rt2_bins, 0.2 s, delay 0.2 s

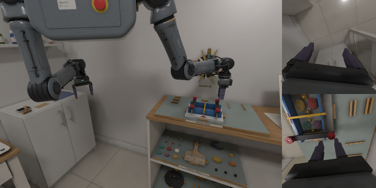R 222 -702 128, 0 0 -100, 89 -45 0, 35. L 360 200 148, 0 0 -100, -50 87 0, 94. Base. Camera -567 -134 456, 94 -6 -33, -8 -100 -4

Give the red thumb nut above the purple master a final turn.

0 97 112 130 128 128 139 160 128 128 128 128 128 128 0 128 128 128
